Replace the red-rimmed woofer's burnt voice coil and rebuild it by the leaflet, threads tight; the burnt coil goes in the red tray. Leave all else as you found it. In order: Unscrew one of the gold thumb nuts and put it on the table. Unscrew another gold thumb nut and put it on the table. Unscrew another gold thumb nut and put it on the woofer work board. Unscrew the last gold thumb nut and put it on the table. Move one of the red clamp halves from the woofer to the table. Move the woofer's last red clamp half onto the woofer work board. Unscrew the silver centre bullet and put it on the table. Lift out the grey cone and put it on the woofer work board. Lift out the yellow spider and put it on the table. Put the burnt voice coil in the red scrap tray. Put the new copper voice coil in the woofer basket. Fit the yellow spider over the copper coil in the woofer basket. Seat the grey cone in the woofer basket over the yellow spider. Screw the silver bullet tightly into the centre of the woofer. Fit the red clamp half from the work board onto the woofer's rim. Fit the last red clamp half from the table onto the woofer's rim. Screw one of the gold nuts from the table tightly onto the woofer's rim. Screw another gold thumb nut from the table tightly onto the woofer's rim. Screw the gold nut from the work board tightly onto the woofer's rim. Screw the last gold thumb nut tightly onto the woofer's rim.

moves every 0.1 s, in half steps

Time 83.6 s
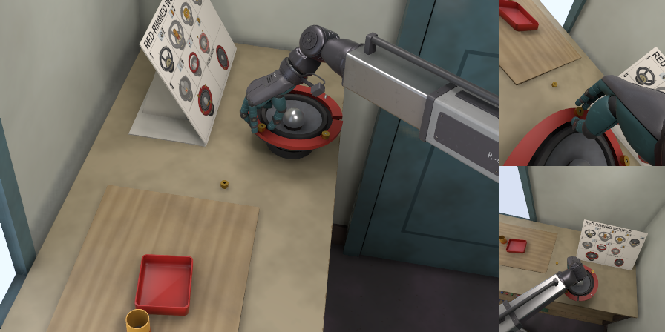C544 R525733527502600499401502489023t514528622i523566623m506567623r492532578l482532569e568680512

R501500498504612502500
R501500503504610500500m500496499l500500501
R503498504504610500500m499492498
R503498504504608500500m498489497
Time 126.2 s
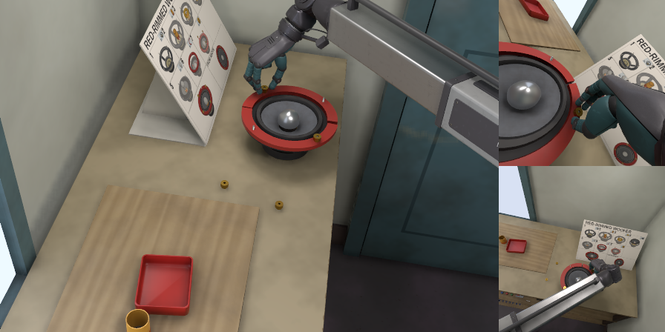C544 R527733563500600500408500461022t515529622i524566622m506566623r492530574l483530565e564680556

R500500500501506498500r500501503l500501503
R498500499501544498500l500501502
R498500499500584500500l500501504
R499498497500604500500
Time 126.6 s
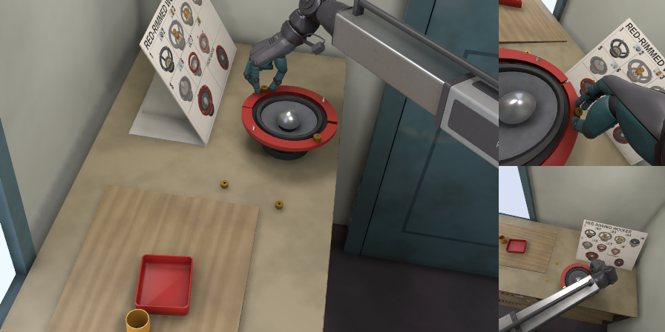C544 R527733563501600500402501483023t515529622i524567623m507566623r491531578l482532568e567680548

R499496497503608499500
R499498497503608499500
R499500497504608500500
R498500499504608500500
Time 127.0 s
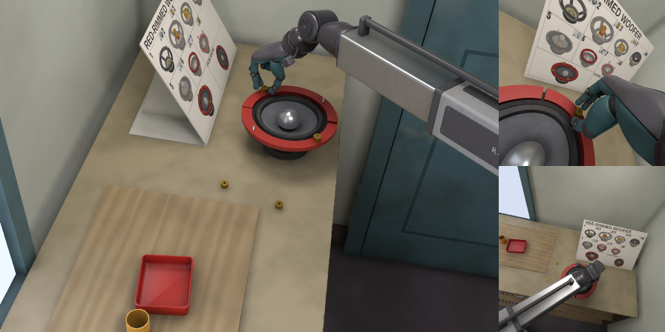C544 R527733563501600498419502558023t515529622i524567623m507566623r491532578l482532570e565680527

R496500498504608500500
R496500500503608499500
R497500501504608497500
R499500502504608497500
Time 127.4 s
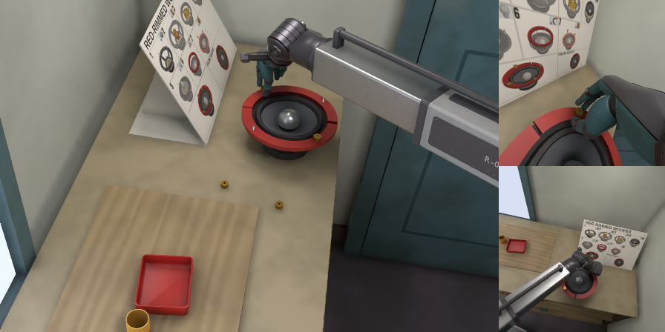C544 R527733563499600498496501600023t515529622i524567623m507566623r491532578l482532570e549680517

R497502501504608497500
R497502501504608497500
R497500501502602496500
R499500502499564497500
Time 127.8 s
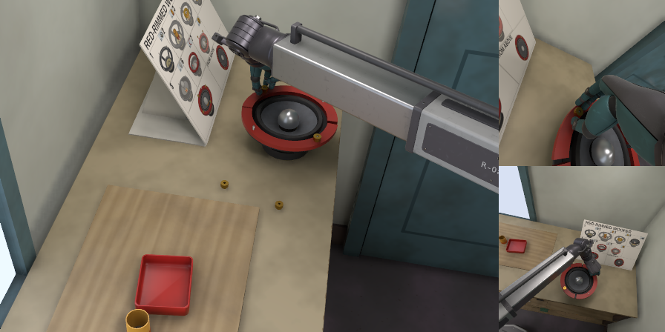C544 R527733563499600500562500579023t515529622i524567623m507566623r491532578l482532570e529681522

R497500501499522497500
hold
hold
Rt500502500i500497500m500499500
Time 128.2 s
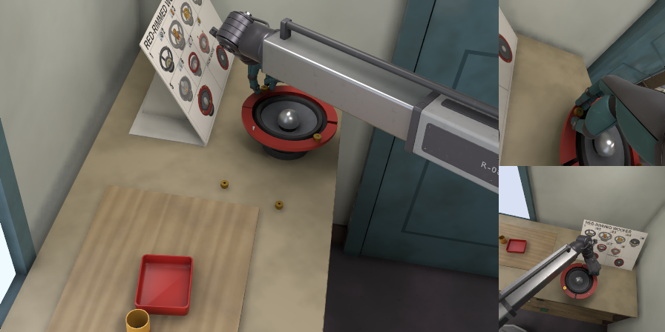C544 R527733563500600500575500566023t515529622i524567623m507566623r491532578l482532570e526681524

Rt500505500i500494499m500496500
Ri500494499m500496500
Rt500504500i500495499m500496500
Rt499500500i500501500m499500500
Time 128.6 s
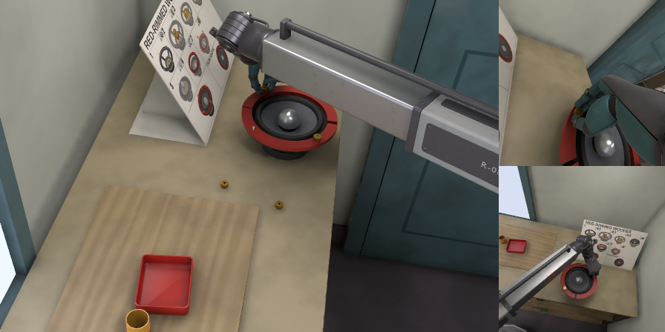C544 R527733563500600500575500566013t515533622i524561622m506562623r491532578l482532570e526681524

Rt500506498i499499500m499498499r500499498l500500499
Rt501512495i499496499m499494497r500499496l501499497
Rt501512496i499495499m500494498l501499496
R500500500500492500500t501511496i499495499m500494498r500499496l502499496
R502498501500456500500t501512496i499494499m500493498r500499496l502500496
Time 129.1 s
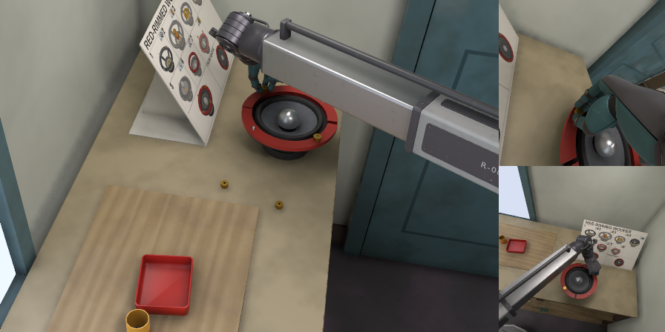C544 R527733563500600500574500568010t516536621i524560622m506561622r492531575l483531566e527681524

R503498499500416500500t501513495r500499496l501500496
R503500499500398500500t501516494i499493498m500492497r500499496l501499496
R503500499497392501500t501518493i499493498m500492497r500499496l500499496
R503498499497390501500t500520492i498492498m500490496r500499496l500500496
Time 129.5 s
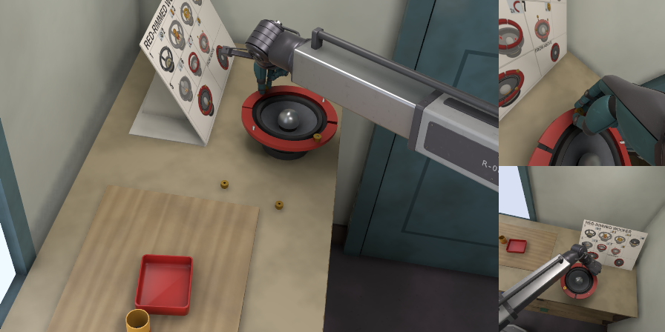C544 R527733563501600499513501599009t517536621i524559622m506560622r492529571l484530561e544680517

R502498501499390502500i498491498r500499496
R502500501501392503500r500499496
R504500502499392502500r500500496l500500498
R503500504498392504500t499517492i499494498r500500496
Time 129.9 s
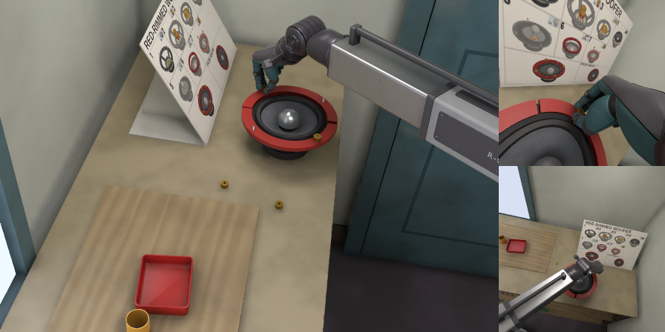C544 R527733562502600500444501583008t517537621i523558622m506561623r492528567l483531558e562680523

R501500503498392504500t499515493m500491496
R501500503498394504500t498514494i499496499m500492497r500500497
R500500504496394503500m500493497
R500500504497390501500t498514495m499493497
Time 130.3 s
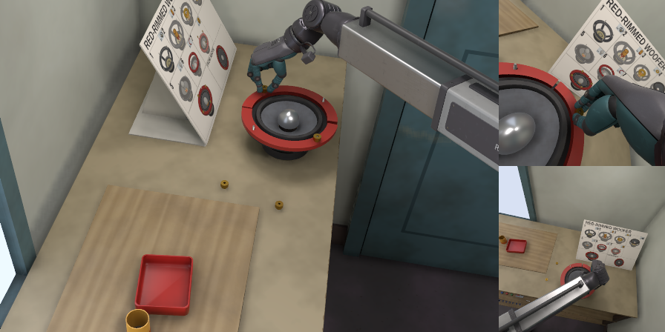C544 R527733563501600501400501508009t516536621i523559622m507560623r492528564l483531556e568680542

R498500504497398501500t499511496i499497499m499495497
R498498504497438501500t500504499i500499500m500498500r500500499
R498498504497478501500t500500499i500501500m501501500r500500501
R497500501497496501500t499500500
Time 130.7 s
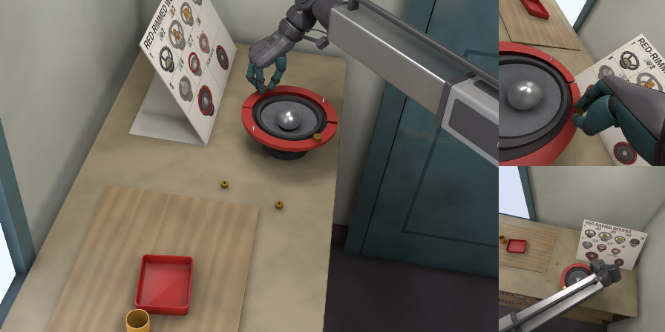C544 R528733563500600501408500461011t517534622i524560622m506561623r492528564l483531556e564680555

R497500501t499500500m500501500
Rt499500500i500501500m500502500
Rt499498499i500503500m500504500r500500499
Rt499495499i500507500m500505500r500500503l500500502
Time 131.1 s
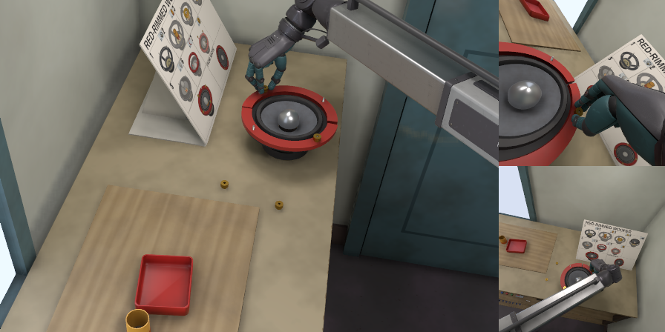C544 R527733563500600500408500461014t517533622i524561623m507562623r492528565l483531556e564680556

Rt498494500i500506500m500503500r499501506l500500508
Rt499497500i500504500l500500507
R500500500500508500500t499499501i500501500l500501510
R498500499501544498500r500501503
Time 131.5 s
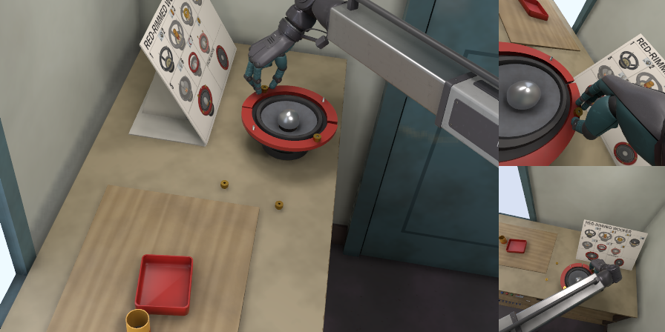C544 R527733563500600500408500461023t515528621i524567623m507566623r491529571l483530563e564680555

R499500497501584498500r500501503
R500498496502604501500r500501503l500502504
R501496498502610501500r500501503l500501502
R499498497503608499500l500501502
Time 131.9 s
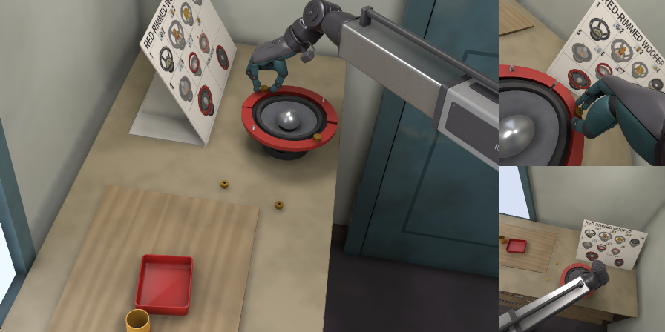C544 R528733563501600499405501532023t515528622i524567623m507566623r492531577l482532569e568680537

R497500496503608499500l500501502
R496500498504610500500
R497500501504608500500
R497500501504606500500
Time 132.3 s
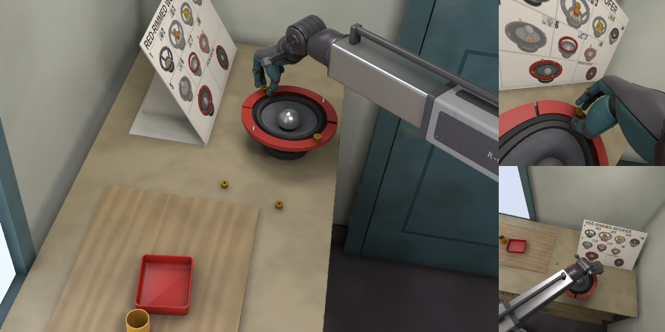C544 R527733563500600498458501591023t515528622i524567623m507566623r492531578l482532570e558680520

R497500501504608497500
R497500501504608497500
R497500501504608497500
R497502501502608496500
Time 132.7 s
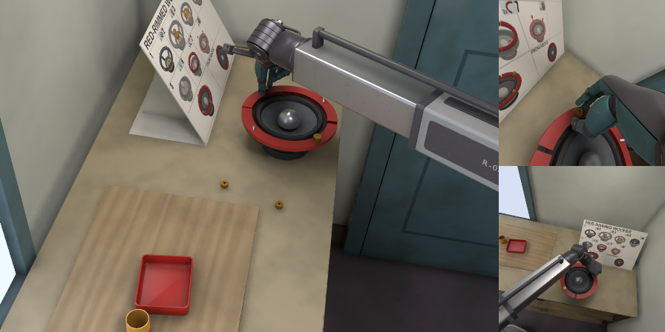C544 R527733563499600500536501593023t515528622i524567623m507566623r492531578l482532570e539680518

R497502501502600496500
R497500501502564496500
R498500499499524497500
hold
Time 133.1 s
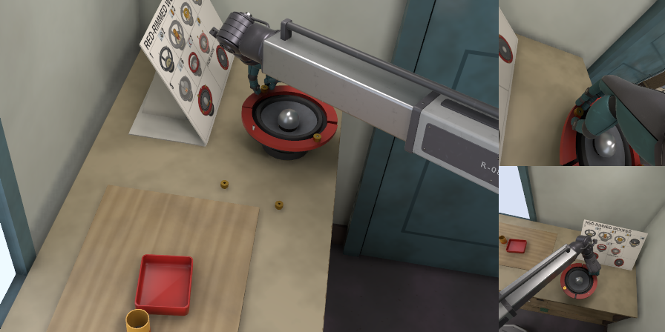C544 R527733563500600500575500566023t515528622i524567623m507566623r492531578l482532570e526681524

hold
Rt500503500i500496500m500499500
Rt500506500i500493499m500495500
Ri500493499
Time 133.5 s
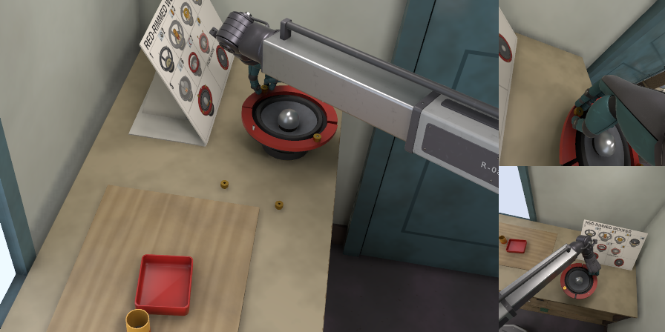C544 R527733563500600500575500566016t515532622i524562623m507564623r492531578l482532570e526681524

Rt500505500m500495500
Rt500502499i500501500m499500500
Rt501509496i499497499m499497498r500499498l501500499
Rt502516493i499493498m499493496r500499496l501499496
Rt502520491i498489497m500490495l502499496
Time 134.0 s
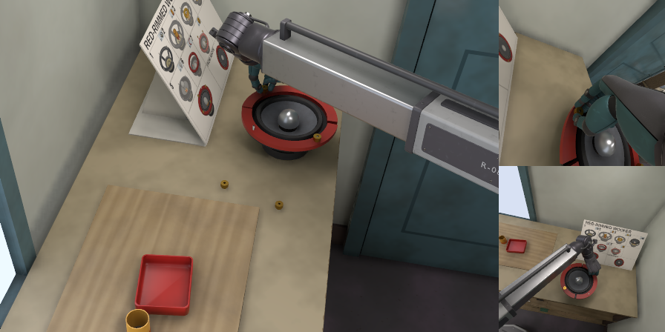C544 R527733563500600500575500566010t515536621i523561622m506561622r492531577l482532569e526681524

R499498502500492500500r500499496l502499496
R501498503500456500500m500492497r500499496l502500496
R502498501500416500500t502515494i499492498m500494498r500499496l501499496
R502498501499396502500t503518493i499492498m500493498r500499496l501499496
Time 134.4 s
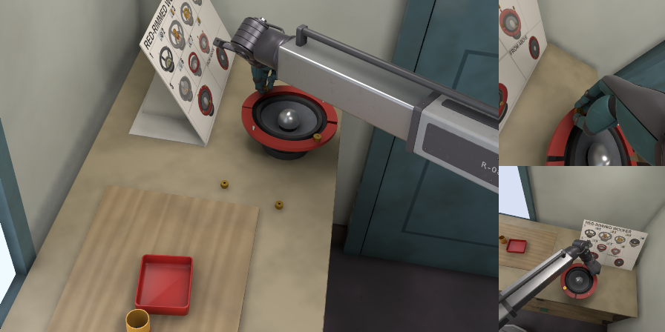C544 R527733563501600500541500591008t515536621i523560622m506560622r492529572l484531563e534681519

R502498501497394501500t503519492m500492497r500499496l500499496
R502498501499392502500r500499496
R500498500499390502500t502519492r500499496l500500497
R500498500499390502500t502518493m499494497r500499496
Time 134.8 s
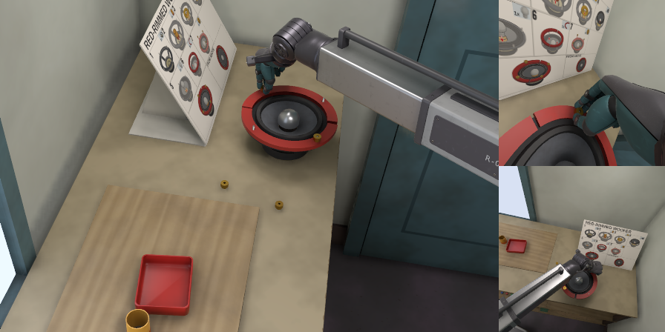C544 R527733563501600499463502593008t515536621i524559622m506559622r492528568l483530558e554680518

R500498500499392502500
R502498501498392504500t502516493i499493498r500500497l500501499
R501498503498392504500
R499498502498392504500t502514494
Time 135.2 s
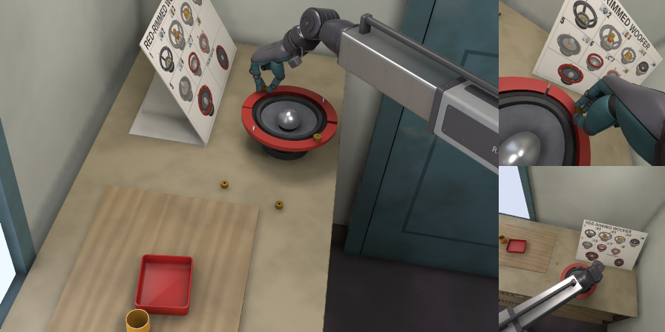C544 R528733563502600500407501537008t515536621i524559622m505559622r492528565l483531557e567680532

R499498502496392503500m501495498r500501498
R499498502496392503500i498494498
R497498501496400503500t501511496i499495499m500496499
R497498501497436501500t500504499i500498500m499498500r500499500
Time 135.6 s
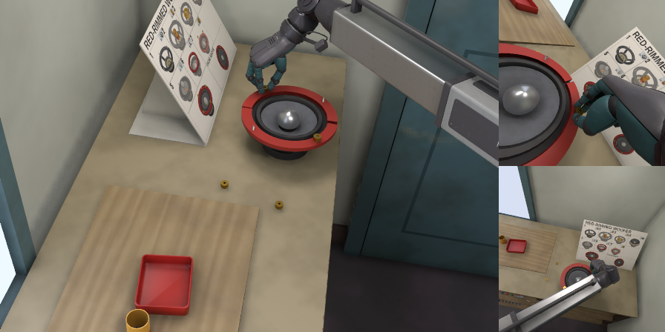C544 R527733563500600501406500465009t516536621i524560622m506559622r492529564l483531556e565680553

Rt499500500i500499500m499500500r500499501
Rt499500500i500499500m500501500
Rt499500499i500501500m500502499
Rt500500499
Rt500498500i500503501m500504500
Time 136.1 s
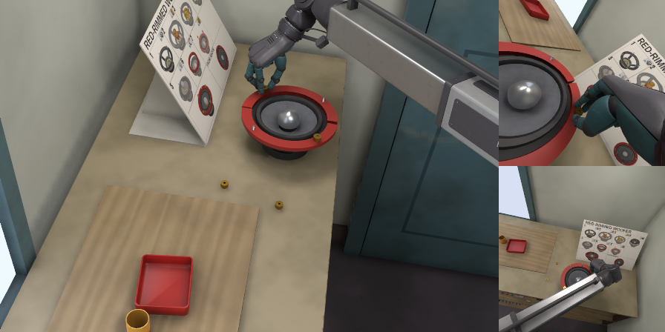C544 R527733563500600500408500461012t516534621i524561623m505561621r492528565l483531557e564680556

Rt499495500i500506501m500506501r500500503l500499504
Rt499494500m501505501r499501506l500500504
Rt500496500l500500509
R500500500500506500500r499503507l500500505
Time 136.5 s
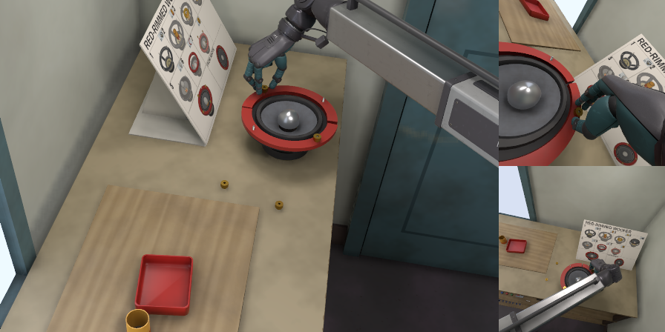C544 R527733563500600500408500461023t515528621i524567623m506567622r492529571l483531563e564680556

R500500500500544500500l500500506
R499498497500586500500r500502505l500500504
R500498496503604499500l500500504
R499498497503606499500l500501503
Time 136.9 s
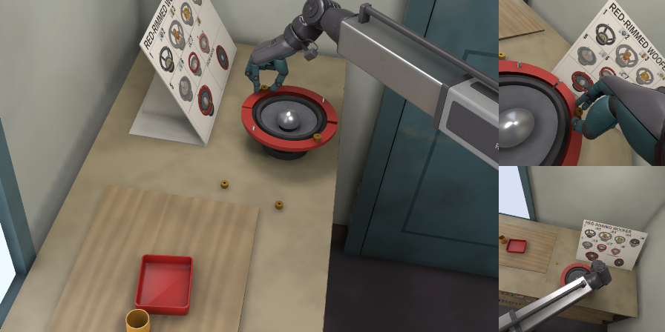C544 R528733563501600499402501522024t515528622i524567623m506567622r492531577l482531568e568680542

R498498499502610501500r500500501
R498498499503608499500
R499500497504608500500l500501502
R496500498504608500500
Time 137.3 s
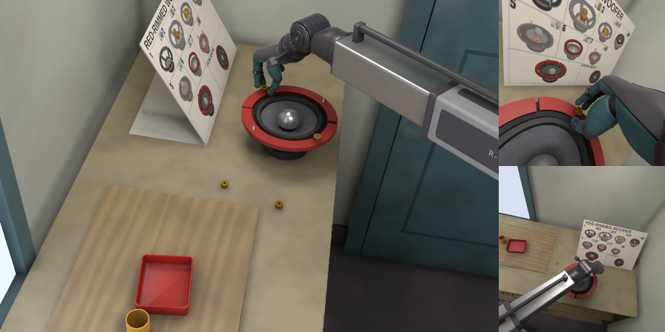C544 R528732563500600498440501580024t515528622i524567623m506567622r492531578l482531569e562679523

R496500500504608497500
R497500501504608497500
R497500501504608497500
R497502501504608497500
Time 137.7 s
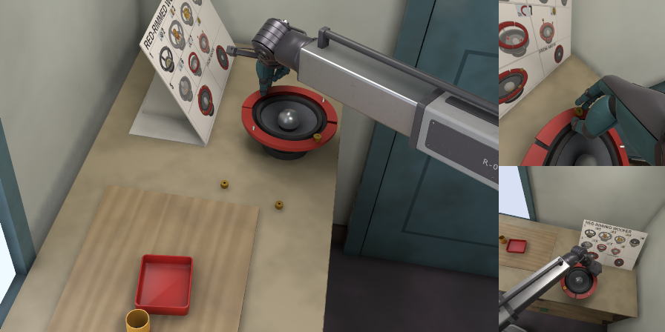C544 R527733563499600499526501596024t515528622i524567623m506567622r492531578l482532570e544680517

R496502503504608497500
R497502501502600496500
R497500501500564496500
R498498499499524497500
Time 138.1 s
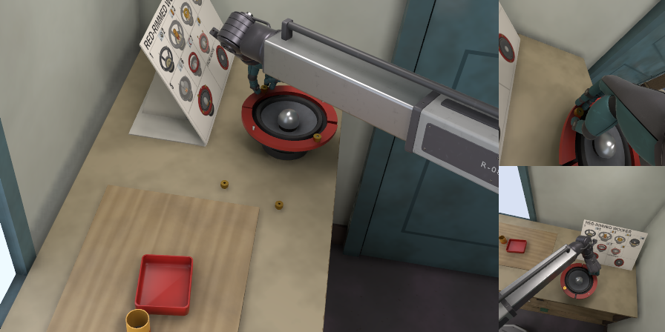C544 R527733563500600500574500568024t515528622i524567623m506567622r492531578l482532570e527681524

R500498500
hold
Rt500501500i499495499
Rt500504501i499492499m500496501
hold
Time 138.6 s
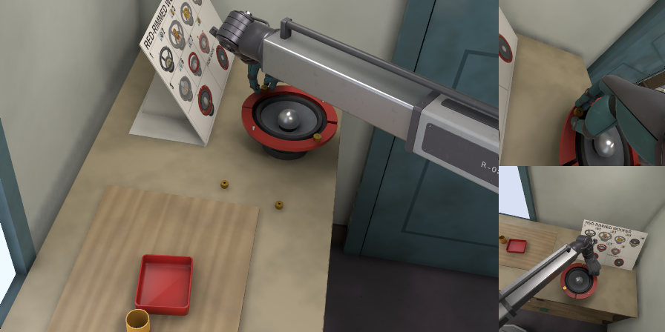C544 R527733563500600500575500566020t515529622i524563623m506566623r492531578l482532570e526680524

Rt500504500m500496500
Rt500505500i500502501m500495500
Rt500505498i500498500m500497499r500500499
Rt501512496i499494499m500495498r500499496l501500498
Rm500495497l501499496
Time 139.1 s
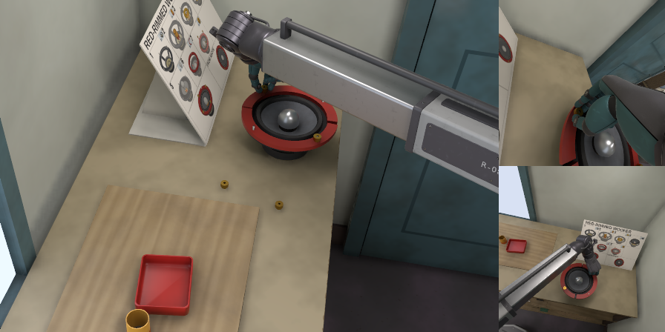C544 R527733563500600500575500566012t516534622i524561623m506561623r492531578l482532570e526680524

R500500500500494500500t501511496m500494497r500499496l502499496
R500500500500456500500t501513495i499494499m499494497r500499496l502499496
R501500498500414500500r500499496l502500496
R503500499500396500500t501516494i499493498m500492497r500499496l501499496
